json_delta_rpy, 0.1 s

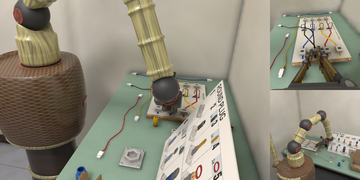R 581 -79 51, 18 72 -67, 97 -24 1, 16. Camera 467 -887 531, -4 89 -45, 100 4 0

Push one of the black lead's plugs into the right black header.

{"arm": {"position": {"x": -0.4, "y": -0.6, "z": 0.7}, "grip": 0.24}}
